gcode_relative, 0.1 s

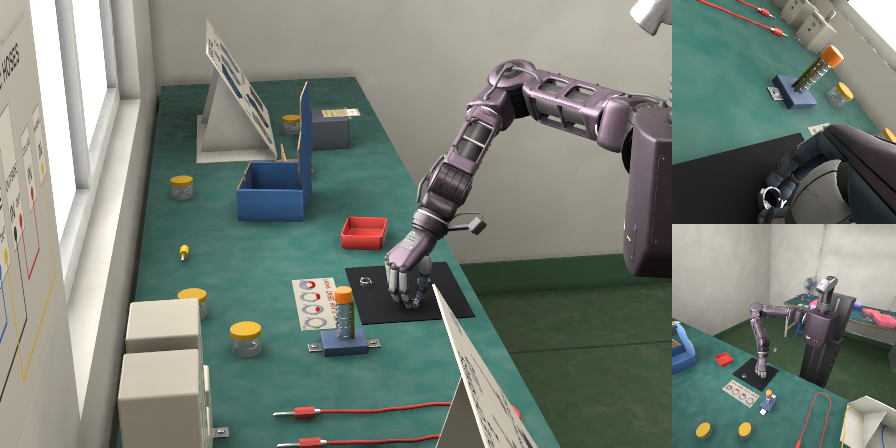R 457 -94 16, 0 0 -100, 70 72 -1, 16, tips 12 21 106, 20 49 106, 6 49 106, -8 34 56, -18 32 50. Base. Camera 332 1583 819, 14 -92 -37, -99 -14 -2

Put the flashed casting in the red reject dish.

G91 G1 X-0.2 Y0.2 Z0.6 A0.0 B0.0 C0.0 S0.7
M100 (thumb) 0.0 1.5 -0.4
M100 (ring) 0.0 0.0 -1.1
M100 (little) 0.3 0.5 -1.5
